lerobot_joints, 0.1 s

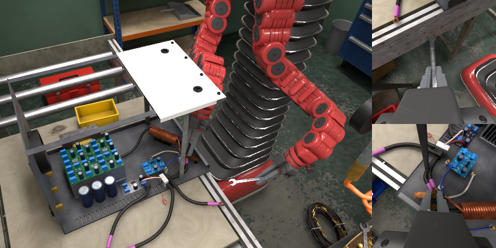R joints -70 10 14 24 11 -33 35, 473 286 65, 43 26 -87, 51 -86 -1, 12. L joints 71 5 25 25 90 -35 -76, 290 480 23, 53 -26 -81, -43 -90 0, 9. Torso joints 677. Camera 856 864 916, -37 -59 -72, -87 48 6
{"right_j1.pos": -70.0, "right_j2.pos": 9.8, "right_j3.pos": 14.4, "right_j4.pos": 23.9, "right_j5.pos": 10.6, "right_j6.pos": -33.5, "right_j7.pos": 34.9, "right_grip.pos": 15, "left_j1.pos": 71.4, "left_j2.pos": 4.6, "left_j3.pos": 24.7, "left_j4.pos": 25.1, "left_j5.pos": 89.6, "left_j6.pos": -35.2, "left_j7.pos": -76.4, "left_grip.pos": 12, "t1.pos": 677.4}

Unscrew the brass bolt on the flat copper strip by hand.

{"right_j1.pos": -65.8, "right_j2.pos": 9.3, "right_j3.pos": 14.7, "right_j4.pos": 24.4, "right_j5.pos": 17.9, "right_j6.pos": -32.4, "right_j7.pos": 23.2, "right_grip.pos": 0, "left_j1.pos": 71.4, "left_j2.pos": 4.6, "left_j3.pos": 24.7, "left_j4.pos": 25.1, "left_j5.pos": 89.7, "left_j6.pos": -35.2, "left_j7.pos": -76.3, "left_grip.pos": 0, "t1.pos": 677.3}
